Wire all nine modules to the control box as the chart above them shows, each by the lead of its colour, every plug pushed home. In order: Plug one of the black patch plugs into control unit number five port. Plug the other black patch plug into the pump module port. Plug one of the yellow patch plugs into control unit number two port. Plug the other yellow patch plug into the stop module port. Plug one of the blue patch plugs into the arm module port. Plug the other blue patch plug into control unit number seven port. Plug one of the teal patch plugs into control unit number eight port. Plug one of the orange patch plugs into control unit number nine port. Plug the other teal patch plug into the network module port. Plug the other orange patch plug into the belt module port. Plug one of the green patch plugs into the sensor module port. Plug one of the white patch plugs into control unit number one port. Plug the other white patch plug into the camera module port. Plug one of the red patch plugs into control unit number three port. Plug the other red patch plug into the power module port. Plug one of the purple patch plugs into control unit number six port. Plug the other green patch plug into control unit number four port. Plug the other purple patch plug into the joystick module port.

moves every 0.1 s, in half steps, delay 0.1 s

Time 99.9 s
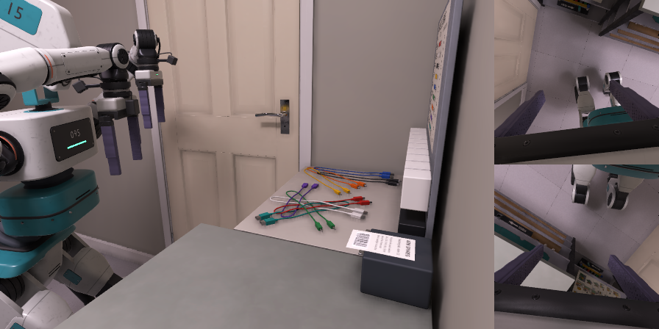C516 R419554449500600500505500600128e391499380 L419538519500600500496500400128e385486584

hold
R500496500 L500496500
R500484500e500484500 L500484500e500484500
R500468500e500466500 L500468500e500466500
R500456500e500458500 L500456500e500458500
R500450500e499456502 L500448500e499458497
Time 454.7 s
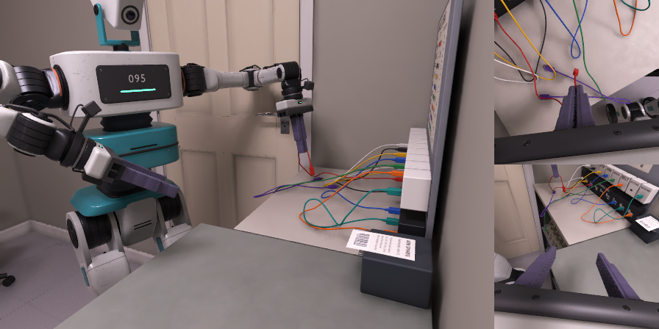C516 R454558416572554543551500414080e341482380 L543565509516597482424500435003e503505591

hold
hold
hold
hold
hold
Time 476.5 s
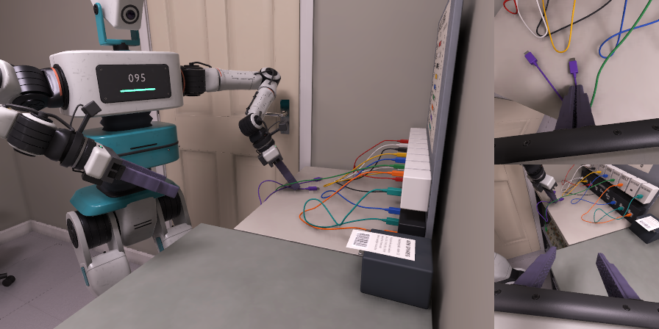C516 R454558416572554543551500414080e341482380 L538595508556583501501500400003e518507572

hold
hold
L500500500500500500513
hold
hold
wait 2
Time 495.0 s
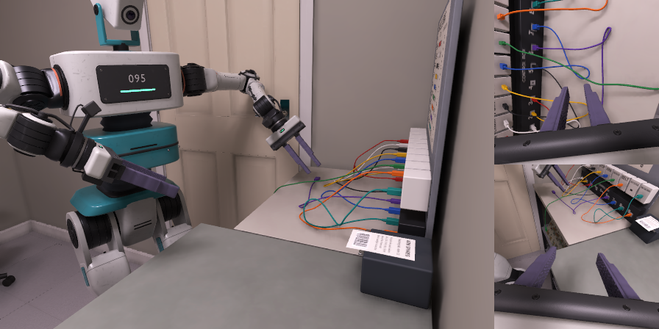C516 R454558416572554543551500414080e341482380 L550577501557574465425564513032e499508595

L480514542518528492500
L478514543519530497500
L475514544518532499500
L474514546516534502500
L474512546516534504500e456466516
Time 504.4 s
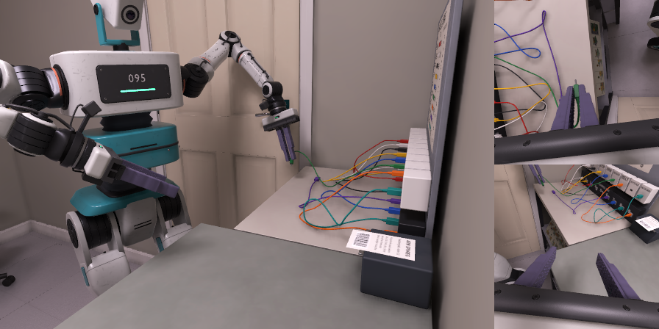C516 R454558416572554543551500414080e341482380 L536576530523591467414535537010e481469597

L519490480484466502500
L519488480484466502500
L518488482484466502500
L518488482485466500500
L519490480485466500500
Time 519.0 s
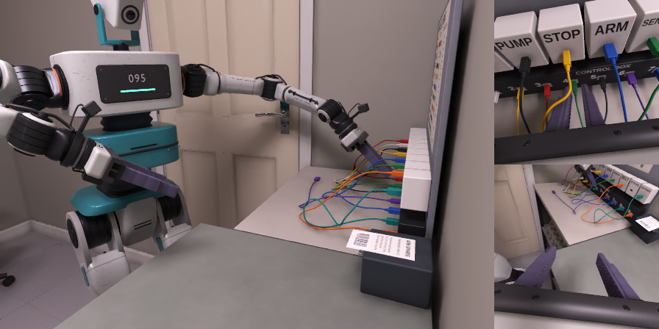C516 R454558416572554543551500414080e341482380 L604577485563571467454500411020e521514567

L430432516500492500500
L436444528499486502500
L441468536501478503504
L446492540502470501500
L448508541500464500507
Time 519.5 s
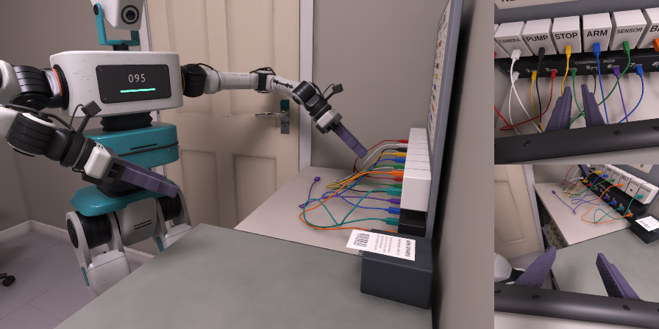C516 R454558416572554543551500414080e341482380 L586563492567571477467500406020e515507577

L449516544499462502500
L448520547501464503503
L448520547502464501500
L448520547500462500500
L453526545500462500500
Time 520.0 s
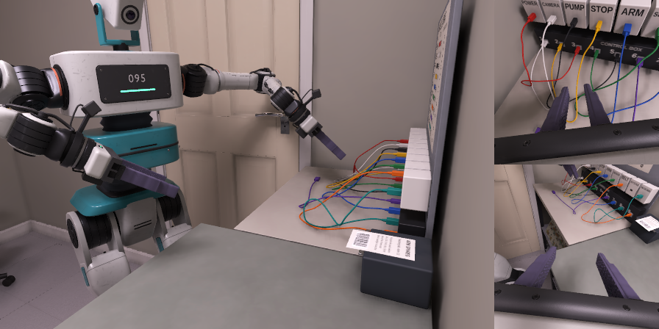C516 R454558416572554543551500414080e341482380 L572568505571571500501499400030e515507578

L457530545502462501500
L459542552502462501500
L460554559502464501503
L466560561502464501500
L472560557499464502500
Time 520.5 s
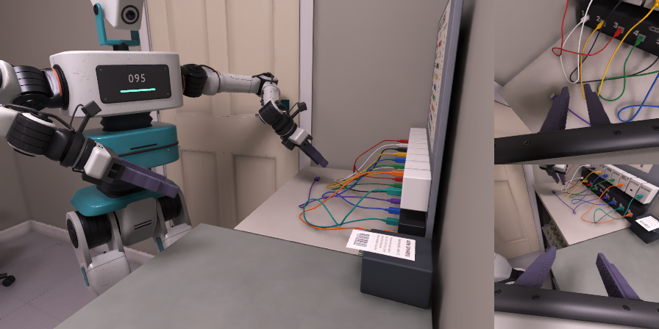C516 R454558416572554543551500414080e341482380 L560580521565570528539500408030e516512575

L479550545499470502500e505510489
L486536533500478500500e506502492
L493518517500490500500e502502494
L498506506
hold
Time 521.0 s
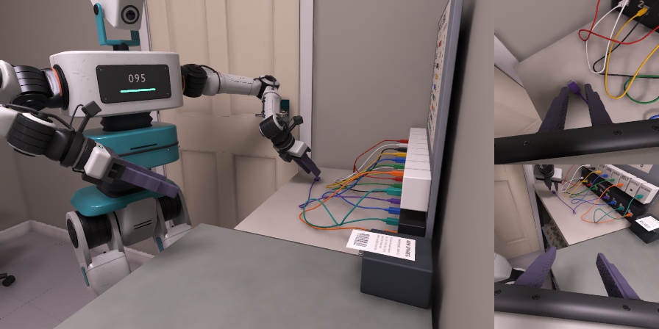C516 R454558416572554543551500414080e341482380 L556589529560571538554500416033e517514573

hold
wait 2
L502502501500492500500
L503504503500484500500
L503504503500482500500
L503502503500482500500
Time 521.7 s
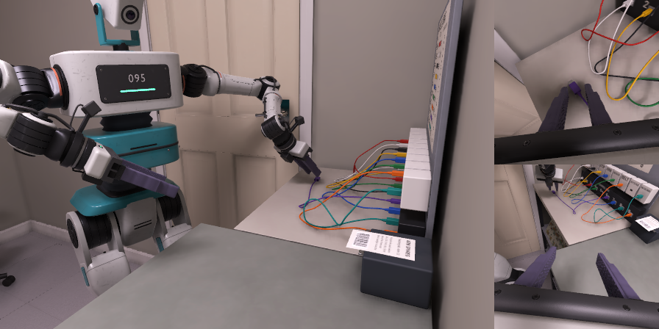C516 R454558416572554543551500414080e341482380 L557589529557571541559500419033e518515571

L505502504500482500500
L506502502500482500500
L503504503500482500500
L503504503500482500497
L503502503500480500500
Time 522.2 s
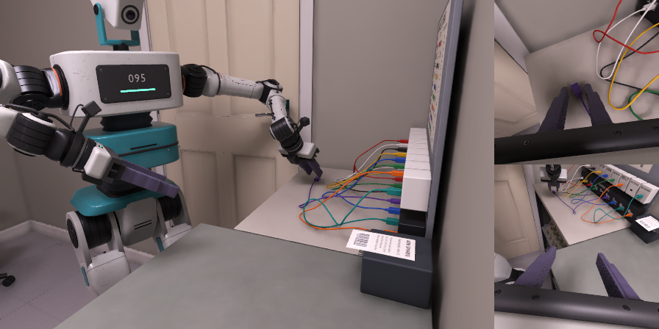C516 R454558416572554543551500414080e341482380 L558590530549571551572500431033e520518567

L506502502500482500500
L504504502500482500500
L503504503500482500500
L503502503500482500500
L503502503500482500500
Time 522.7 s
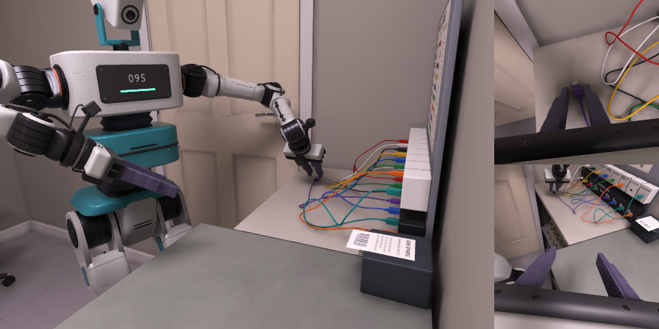C516 R454558416572554543551500414080e341482380 L559591531539571559583500445030e521521562

L503508503500486500500
L504512506500492500500
L505516509
L505520509
L502514505
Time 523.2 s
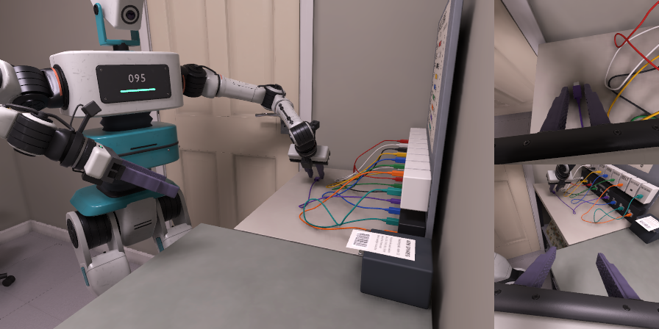C516 R454558416572554543551500414080e341482380 L560593532532571563589500454030e522522560

hold
hold
L500500500500500500470
hold
hold
hold
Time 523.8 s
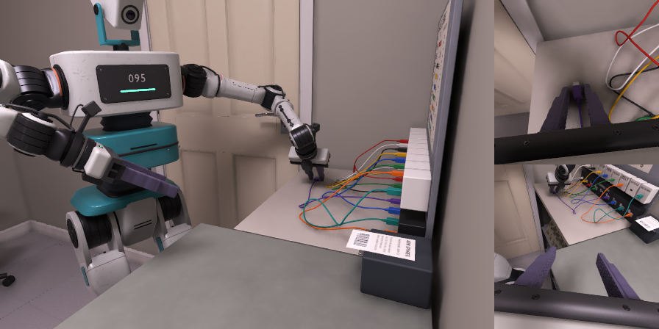C516 R454558416572554543551500414080e341482380 L560595533532571563589500454029e522523560

hold
hold
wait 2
L502488496500510500500
L503478493500520500500
L504472491501524498500
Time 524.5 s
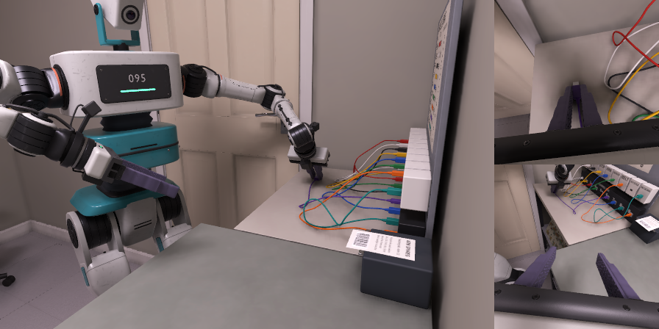C516 R454558416572554543551500414080e341482380 L560594532535571561586500449016e521522560

L505470489500528500500
L504466484500528500500
L503466477500528500500
L504472474500532500500
L505476472500534500500
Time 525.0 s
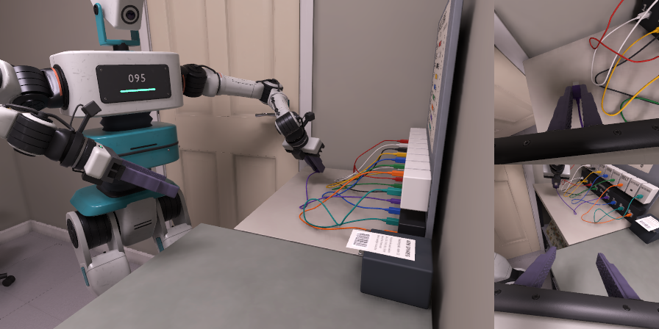C516 R454558416572554543551500414080e341482380 L561585528551571549569500428016e520517566

L504478465500536500500
L505476461500536500500
L504476458500536500500
L503476456500536500500
L504476454500536500500
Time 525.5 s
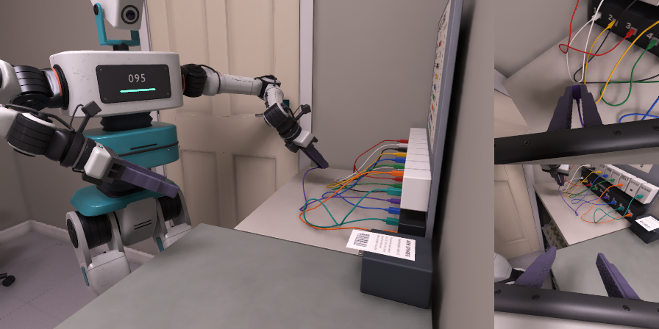C516 R454558416572554543551500414080e341482380 L562578516565571526537500407016e518513571

L502476453500536500500
L501476451500536500500
L500476448498536499500
L498474436498534499500
L494472422500534500500
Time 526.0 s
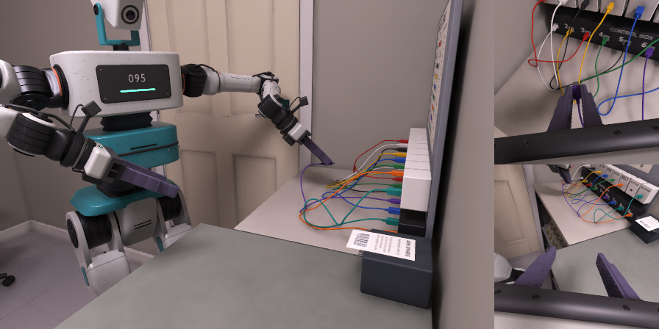C516 R454558416572554543551500414080e341482380 L563571504570571505507500400016e517511574

L489472407500534500500e519504465
L487472397500530500500
L486472392500528500500
L485474392500530500500
L486474392498530499500
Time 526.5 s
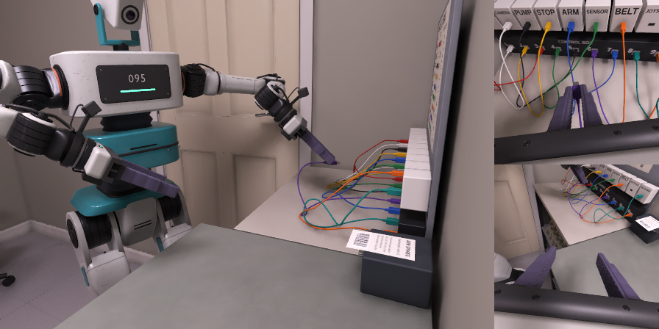C516 R454558416572554543551500414080e341482380 L559564476569571485478501403016e522513563

L491476392498530499500
L504484393498524499500e516504435
L517492397498516499500e514504426
L529500399500510500500e510508420
L539506406500508500500e505508422
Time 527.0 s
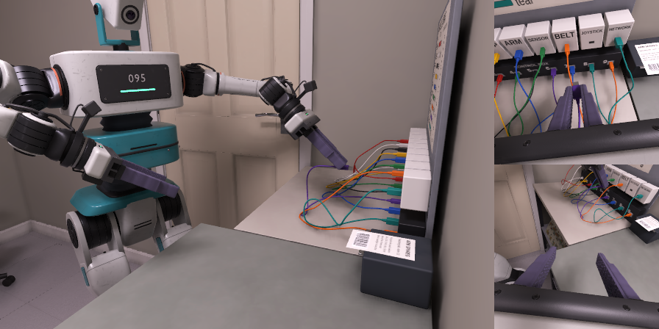C516 R454558416572554543551500414080e341482380 L560559447564571470457500410016e527516544

L548508421e501504435
L553508440498502499500
L555506458
L554504470
L546504478
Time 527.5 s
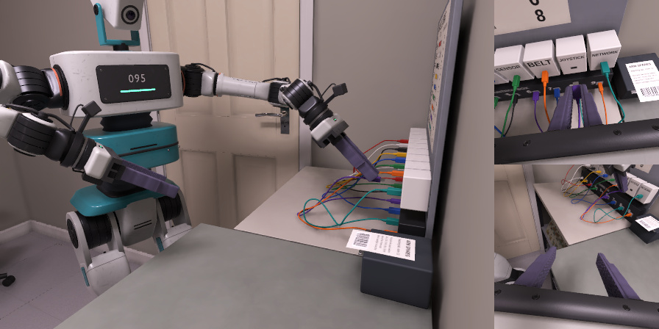C516 R454558416572554543551500414080e341482380 L573561428563571468454500411016e527517526

L537502485
L520500493
L506500500
hold
hold
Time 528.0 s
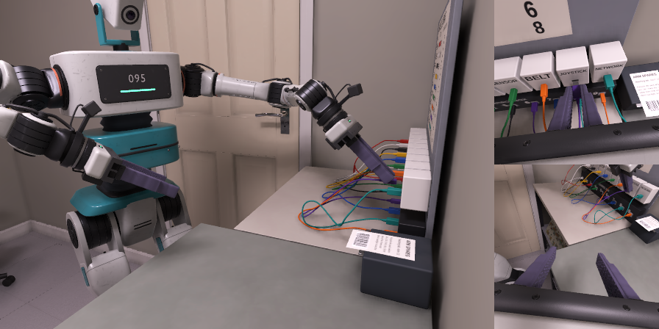C516 R454558416572554543551500414080e341482380 L579561425563571468454500411016e527517521

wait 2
L501500498
L503500497
L507500494
L509500495
L509500495
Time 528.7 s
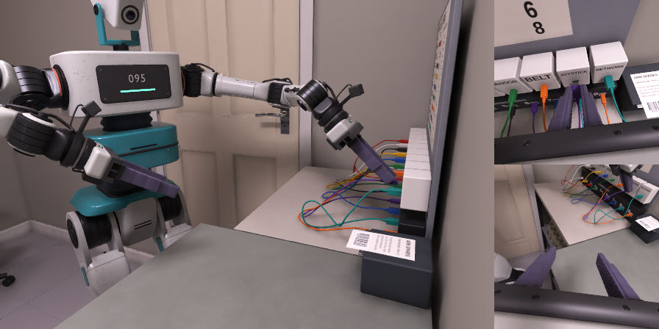C516 R454558416572554543551500414080e341482380 L580562425563571468455500411016e526517521

L510500496
L513500495
L516500494
L516502492
L519502491
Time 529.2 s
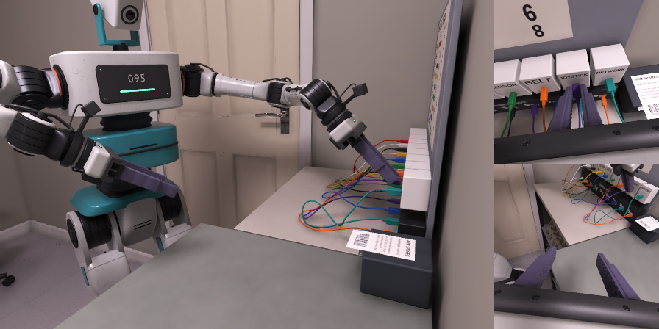C516 R453558416573554543551500414080e341482380 L581561424562572468455500411016e526517519

L519502491
L503502499500500500500
L503502499498500499500
hold
hold
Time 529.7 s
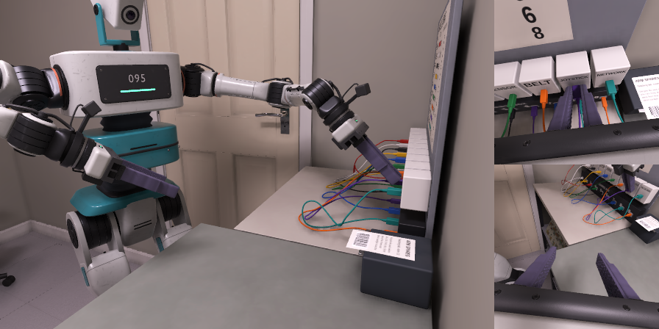C516 R454558416572554543551500414080e341482380 L582561424562572468455500411016e526517519

hold
hold
L500500500
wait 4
L500502500500500500510
hold
hold
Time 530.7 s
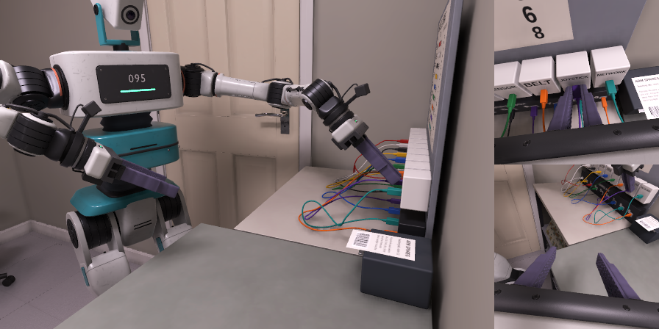C516 R454558416572554543551500414080e341482380 L582562424562571468454500411016e526517519

hold
hold
hold
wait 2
L486478507
L472458516499500497506
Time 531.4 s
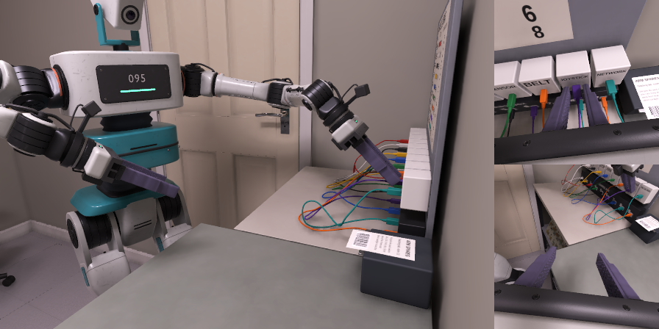C516 R454558416572554543551500414080e341482380 L582561424562571468455500411026e526517519

L461452531
L457456545500500500517
L453454561
L448452572502500501512e505476567
L446452577
